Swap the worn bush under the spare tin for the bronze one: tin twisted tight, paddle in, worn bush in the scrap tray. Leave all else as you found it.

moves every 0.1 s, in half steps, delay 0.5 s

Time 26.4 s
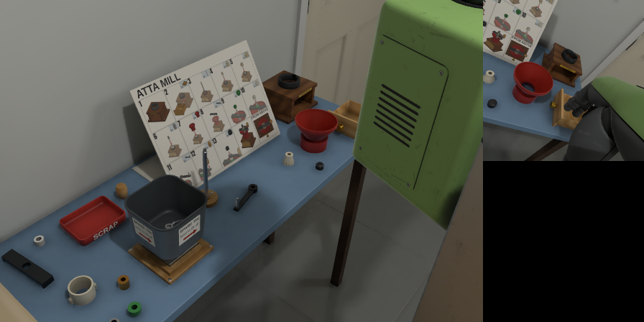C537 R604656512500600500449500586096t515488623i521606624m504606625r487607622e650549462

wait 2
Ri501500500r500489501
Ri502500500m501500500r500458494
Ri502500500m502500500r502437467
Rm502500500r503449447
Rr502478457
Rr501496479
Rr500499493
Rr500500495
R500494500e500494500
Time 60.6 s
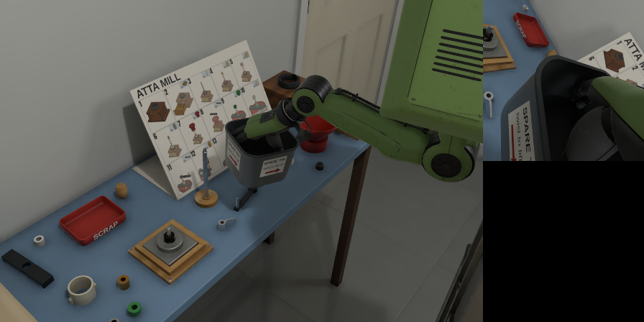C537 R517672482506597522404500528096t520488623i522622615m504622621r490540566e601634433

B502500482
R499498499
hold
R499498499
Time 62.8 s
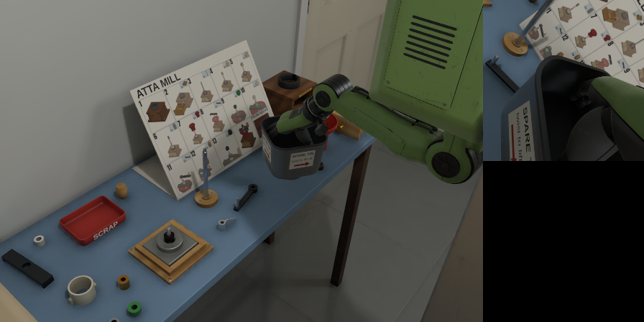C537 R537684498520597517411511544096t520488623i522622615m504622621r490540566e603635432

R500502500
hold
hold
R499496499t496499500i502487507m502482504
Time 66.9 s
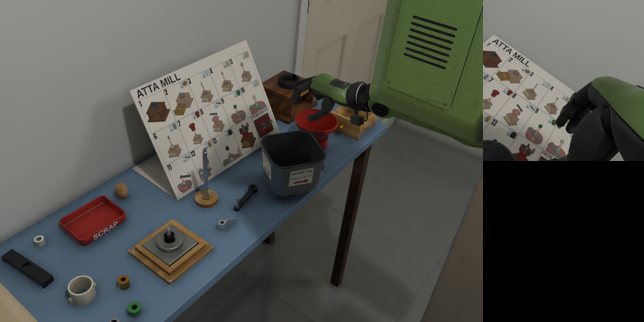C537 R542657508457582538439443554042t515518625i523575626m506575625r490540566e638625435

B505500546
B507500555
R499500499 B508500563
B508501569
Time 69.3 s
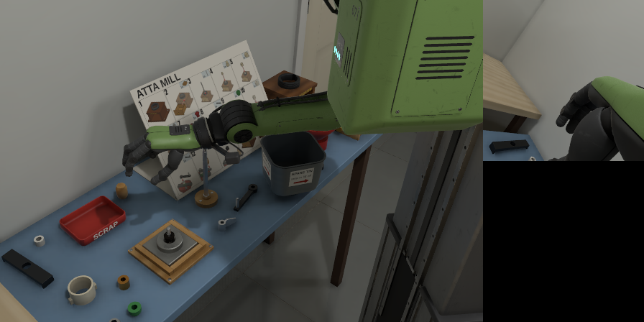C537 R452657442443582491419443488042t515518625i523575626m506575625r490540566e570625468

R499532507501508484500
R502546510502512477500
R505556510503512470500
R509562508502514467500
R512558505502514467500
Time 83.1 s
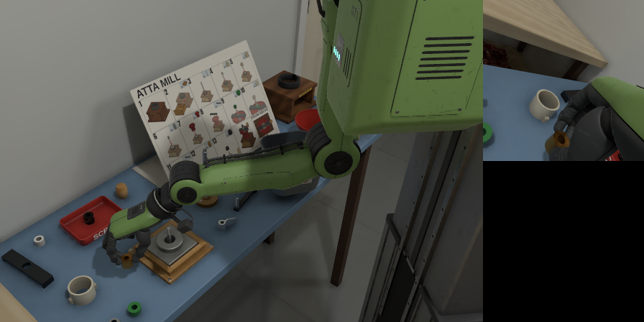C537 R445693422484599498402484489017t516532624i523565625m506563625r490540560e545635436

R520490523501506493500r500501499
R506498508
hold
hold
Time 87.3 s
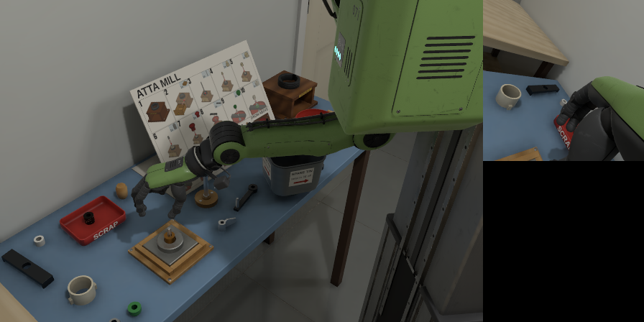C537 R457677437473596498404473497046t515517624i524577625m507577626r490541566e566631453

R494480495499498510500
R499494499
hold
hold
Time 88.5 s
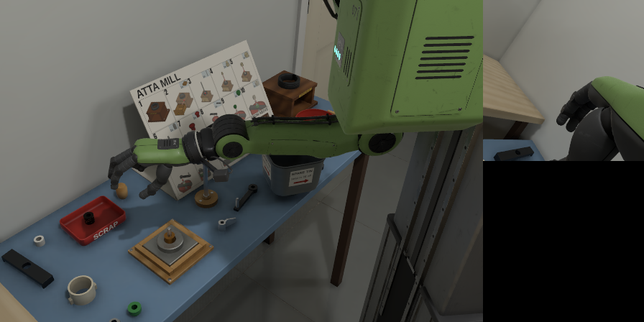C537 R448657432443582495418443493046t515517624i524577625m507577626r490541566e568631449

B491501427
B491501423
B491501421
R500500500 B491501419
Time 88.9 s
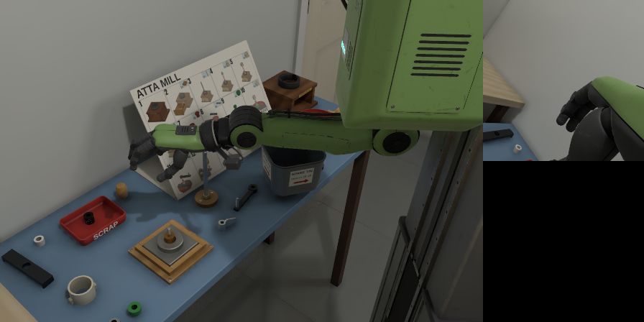C537 R456657448443582502418442504046t515517624i524577625m507577626r490541566e576631449

B490501419
B490501420
B491501424
B492501429
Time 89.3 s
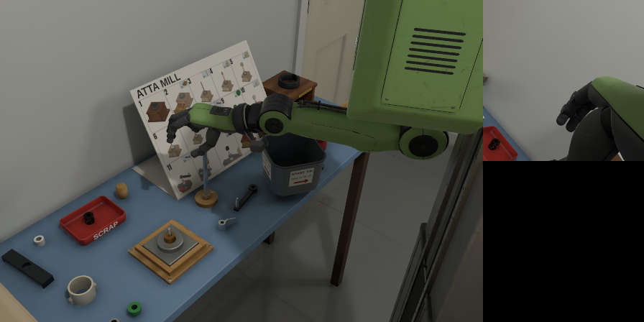C537 R474657471444582515421442521046t515517624i524577625m507577626r490541566e590631446

B492501434
B493500442
R499500499 B494500451
B495500460
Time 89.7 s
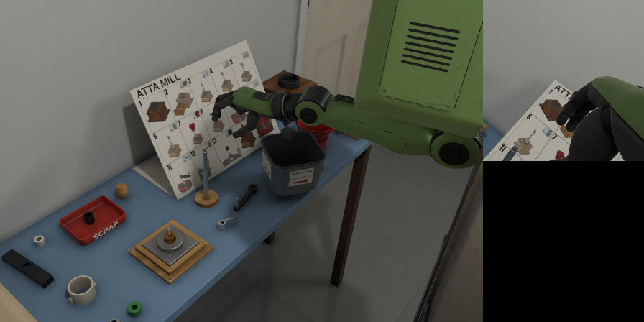C537 R498657490449582528428442539046t515517624i524577625m507577626r490541566e605631439

B497500470
R496500499 B498500481
B499500492
hold
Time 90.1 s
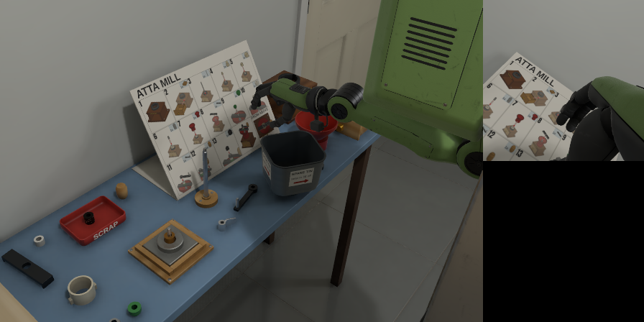C537 R520657501455582536437442552046t515517624i524577625m507577626r490541566e616631430

hold
R500508500498500490500 B500500500
R501516501496498483500
R501520501494498473500
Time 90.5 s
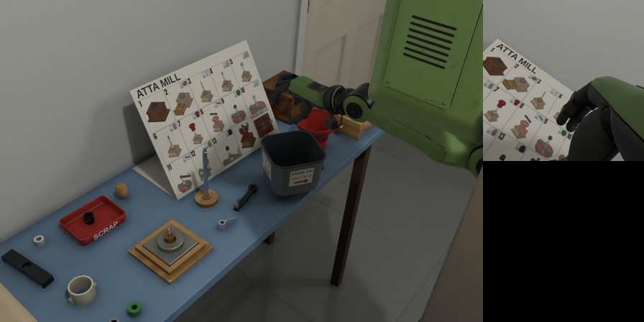C537 R529657505458582540441442557046t515517624i524577625m507577626r490541566e620631425

R501524499491496468500
R504524493491494465500
R506522490491492465500
R508518488490490467500
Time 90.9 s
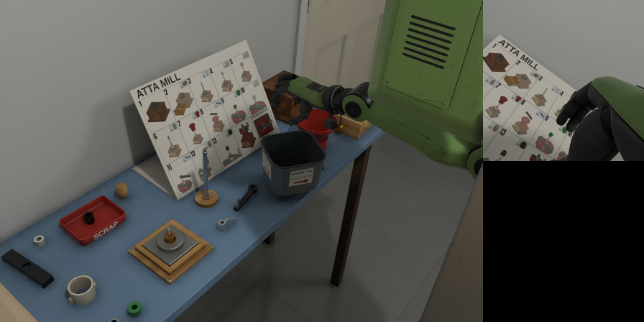C537 R529658505462584539439446557046t515517624i524577625m507577626r490541566e619632425

R509516487488490468500
R512514484487488467500
R512510481487488470500
R509506484489490477500
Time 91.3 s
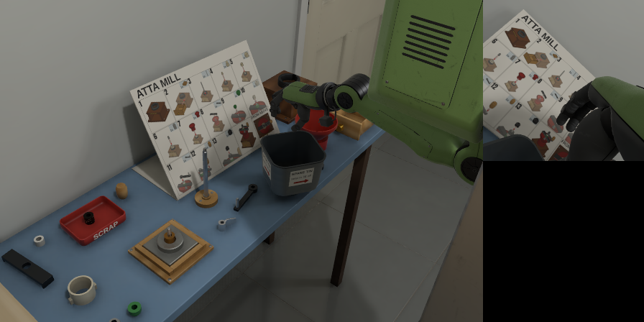C537 R531663504481593533426465557046t515517624i524577625m507577626r490541566e614633427

R506504487492492482500
R504502493
hold
hold
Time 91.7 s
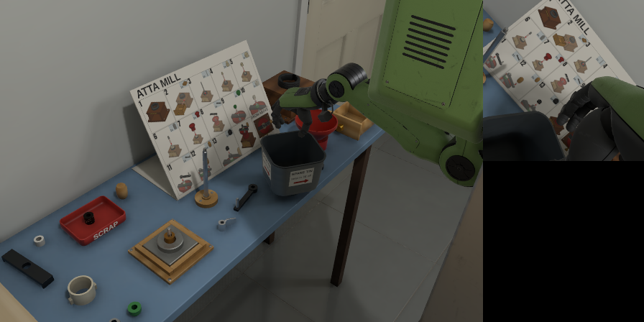C537 R534667500502597524416489553046t515517624i524577625m507577626r490541566e609634429

R506518500
R510540498500502500500
R507564498
R503580500
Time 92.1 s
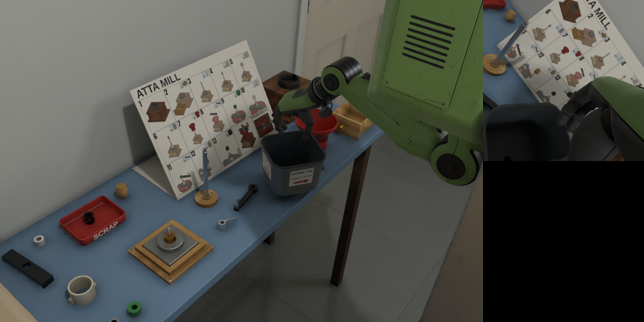C537 R535667498511597520413500549046t515517624i524577625m507577626r490541566e605635431

R500586500
R500582500
R500564500
R501544499500500500500
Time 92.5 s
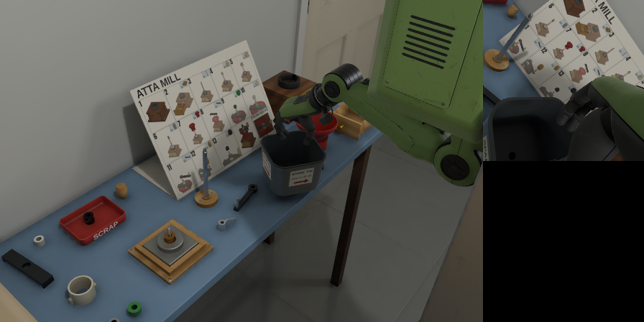C537 R537673498511597519413500550046t515517624i524577625m507577626r490541566e606635430

R499522499
R499508499
hold
hold
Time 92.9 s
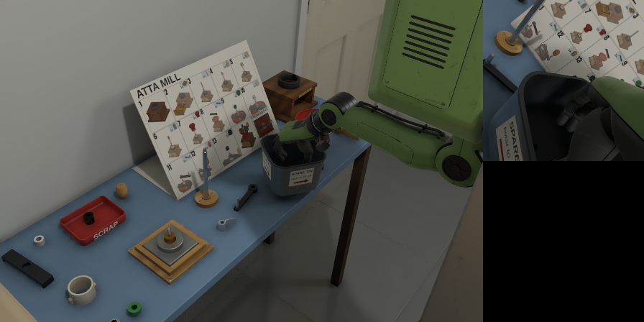C537 R537691498511598519413500550046t515517624i524577625m507577626r490541566e607634429

Rt500483500i497515500m497514500
Rt501478500i497513500m498518501
Rt502474498i499518499m498518501
Rt503476495i501517497m500518499
Rt501478493i502517496m500518497
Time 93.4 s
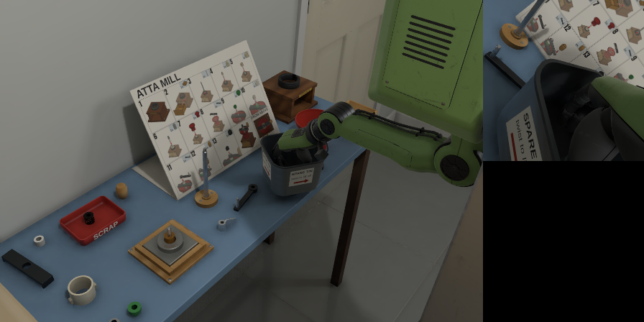C537 R537695498511598519413500550046t515517624i524577625m507577626r490541566e606635429

Rt500482492i501517495m500518497
Rt499484491i501517493m500518495
Rt499488492i501516492m500517493
Rt499487492i501516491m499518493
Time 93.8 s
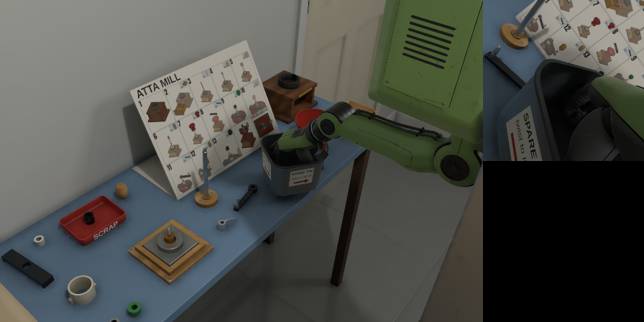C537 R537695498511598519413500550088t516492624i522595625m504597627r490541566e606635429

Rt498486491i502515490m498517493
Rt497485491i502515490m497517492
Rt497484491m496517492
Rt499484492i503507495m495517492
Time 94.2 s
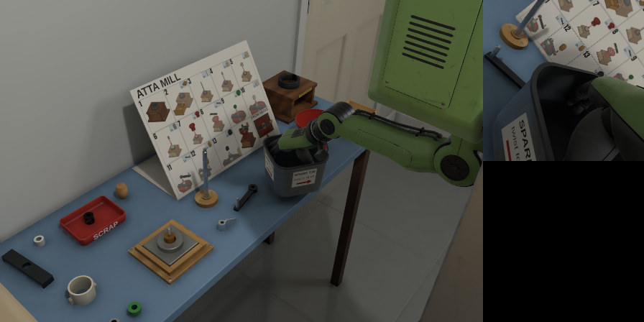C537 R537695498511598519413500550096t516479619i523615619m505612625r490541566e606635429

Rt500484492m495517492
hold
R499500499t502482491i503507496m499517492
Rt503481490
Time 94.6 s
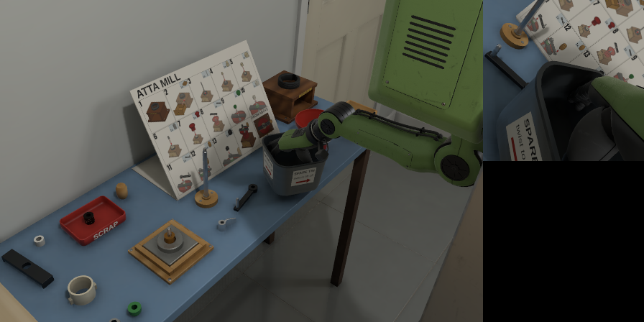C537 R537695498511598519413500550096t513485622i523620618m505618622r490541566e606635430

Rt504480490i505506496
Rt504479489i505506495m498517491
Rt505479489m496517491
R499486499i504507495m494517491
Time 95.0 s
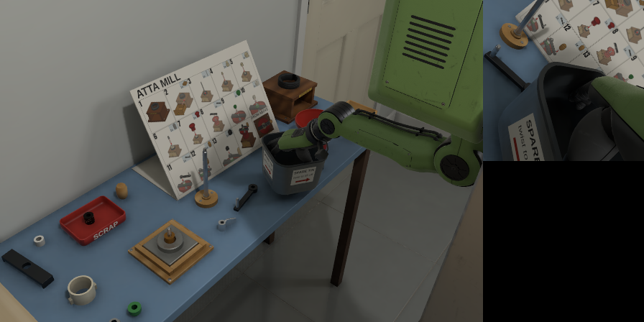C537 R537695498511598519413500550096t512486622i523621617m504620622r490541566e606635430

R499460499
R497430500
R499406499
R497408495
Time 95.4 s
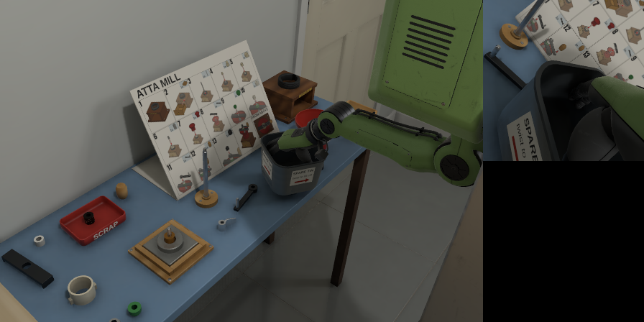C537 R537695498511598519413500550096t513487622i524622615m506621622r490541566e606635430

R489430488500496500500
R488460487500494500500
hold
R499496499
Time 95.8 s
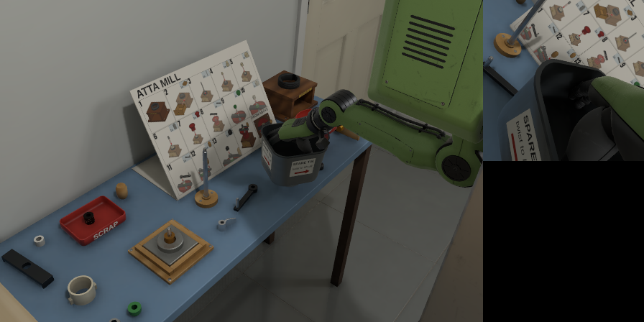C537 R537685498511598519413500550096t516487623i524623615m506621622r490541566e607634429

hold
hold
hold
hold
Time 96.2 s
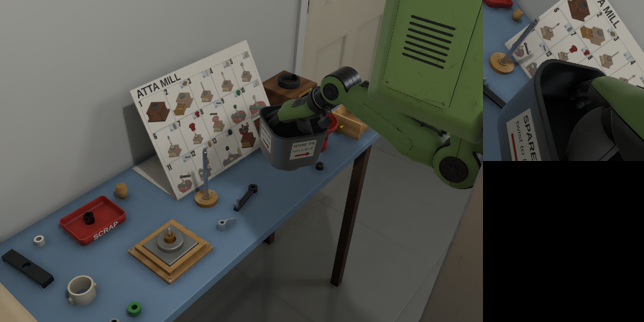C537 R535672496510598520412500547096t516488623i524623615m506621622r490541566e605634428

B499500506
B498500517
B497500531
R500498497 B496500543
R497498497 B494500554
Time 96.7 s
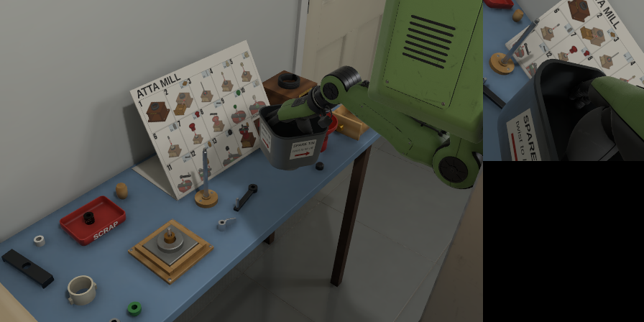C537 R535672496510598519412500547096t516488623i524623615m506621622r490541566e605635428

B493500563
B492500570
B492499575
B492499578
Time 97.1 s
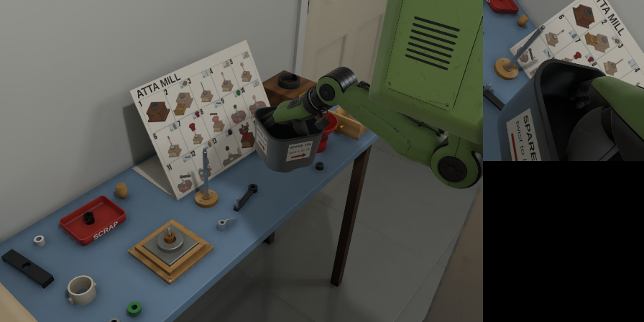C537 R531672493510598520410500543096t516488623i524623615m506621622r490541566e604635428

B492499578
B492499577
B492499574
B492499569
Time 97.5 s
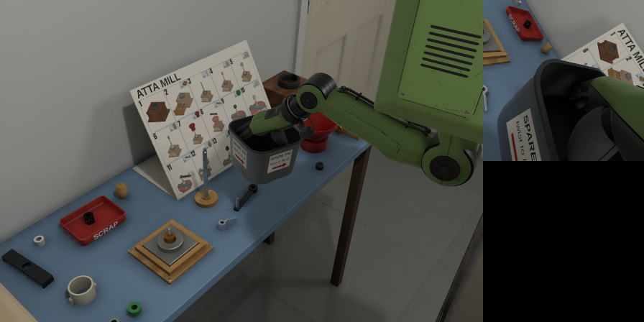C537 R516672481506598521404500527096t516488623i524623615m506621622r490541566e599635430

B493500561
B495500552
B496500542
B497500530
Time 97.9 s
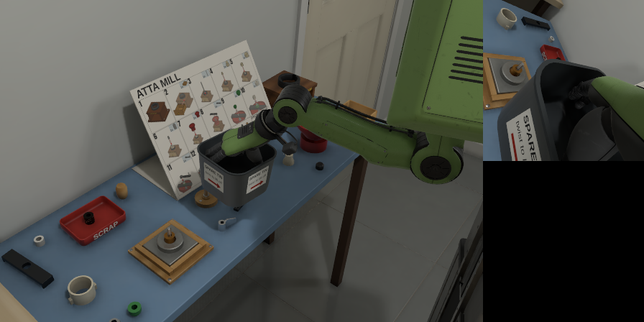C537 R500672462501598522400500504096t516487623i524623615m506621622r490541566e593635431

B498500517
R503498500
hold
hold
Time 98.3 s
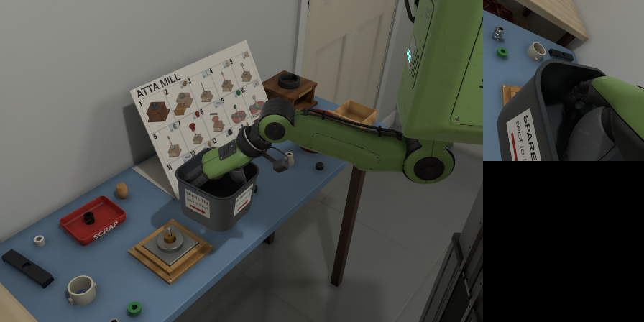C537 R491672444497598522401500485096t516487623i524623615m506621622r490541566e587635431

hold
R500498500
hold
hold
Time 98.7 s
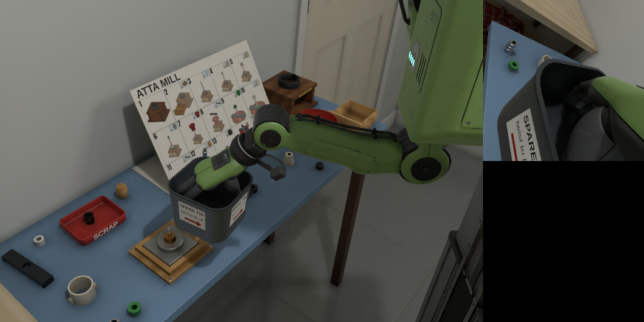C537 R489672438496598522402500479096t516487623i524623615m506621622r490541566e586635431

R476500503
R447502506501498499500
R420504509503496497500
R406508510504496496500
R413518511
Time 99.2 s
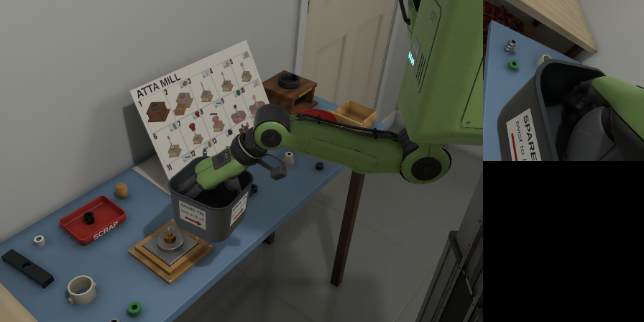C537 R489672438496598522402500480096t516487623i524623615m506621622r490541566e586634431

R434528508503498497500
R466536505
R490538499
R501536499
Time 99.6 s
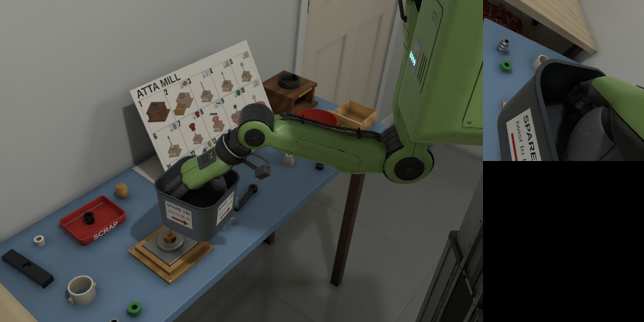C537 R479673439497597523402502479096t516487623i524623615m506621622r490541566e576635432

R501530499
R501526499
R501522499
R501512499
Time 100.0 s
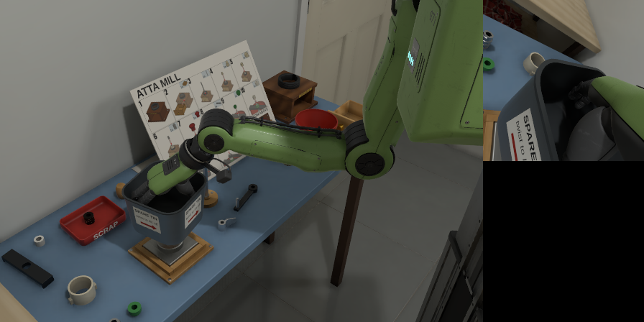C537 R465679441499597524403505477096t516488623i524623615m506621622r490541566e561634434

hold
hold
Rt499501500i500490505m500483503
R500494500t499515501i499465510m500473503
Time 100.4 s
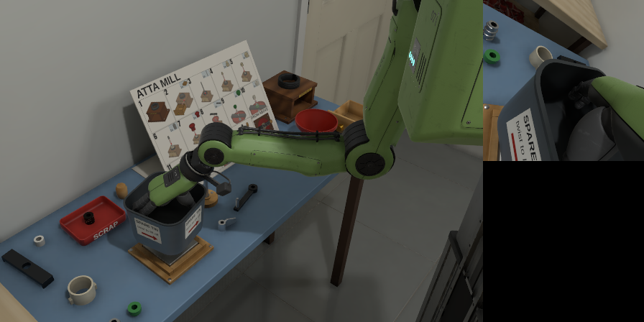C537 R465686441499597524403504477096t516488623i524623615m506621622r490541566e561634434

hold
Rt499515502i499474505m501486501
R501500499502494494500i500485501m500487501
R500500500508486488500t500511500i500494500m500488500
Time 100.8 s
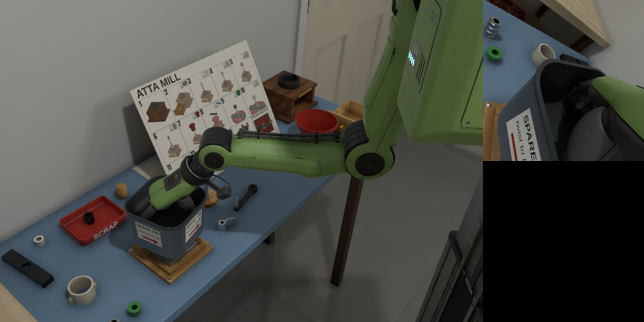C537 R465688441499597524403505477096t516488623i524623615m506621622r490541566e561634434

R500498500512480484500t500507499i500496500m500488500
R501498501513474479500t500499498i500497500m500495500
R503498503514472478500t500501499m500496500
R502496504513472477500
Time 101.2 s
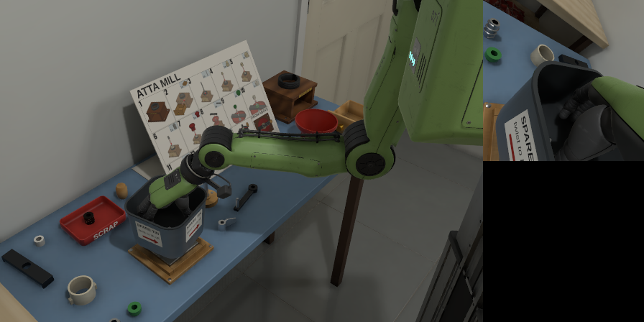C537 R465687441499597524403505476073t515502624i523587625m506594625r490541566e561634434

R500496503510472477500t500503500
R500498503510470477500t500506500i500497500m500497500
R500500503510470477500t501520498i499490499m500490498r500500498
R500498503509470478500t500504500i500499500m500498500r500499500
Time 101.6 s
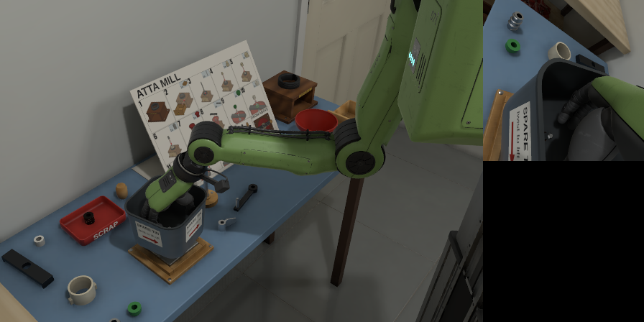C537 R465687442506594533409519462057t515509625i523580625m506581625r490541566e556633433

R499496501506470478500t500497500i501504500m500503500r500500501
R500498503506470478500t499491501m500506501r500500501
R499498504504468477500
R499498504503468479500t500498500i500501500
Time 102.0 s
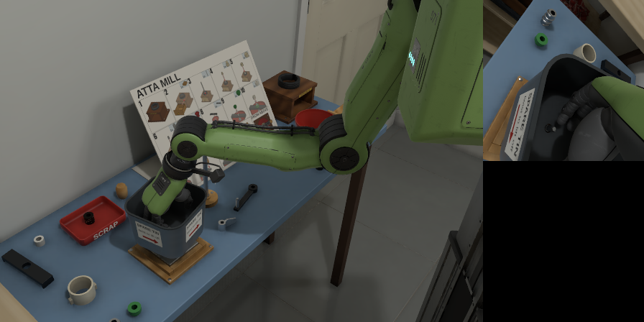C537 R466686443514589543424537447049t515514624i523577625m506578625r490541566e549631434

R497498503502470480500
R497498503502470480500
R497498503500476482500
R499500501501482487500
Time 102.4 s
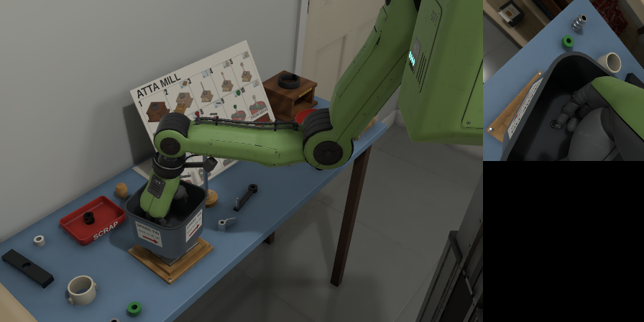C537 R466685444517584551445551434048t515516624i524579625m506579625r490540566e541628434

R500500500500490494500
hold
hold
hold
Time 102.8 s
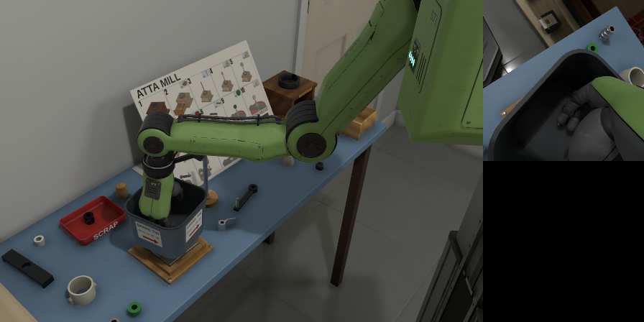C537 R466685445517581556470558425050t515514624i524579625m506579625r490540566e533624434

Rt500496500i500504500m500504500
R500502497t500488500i500512500m500513500
Rt500480500i500520500m500520500
R500502497t500478499i500519500m500523500
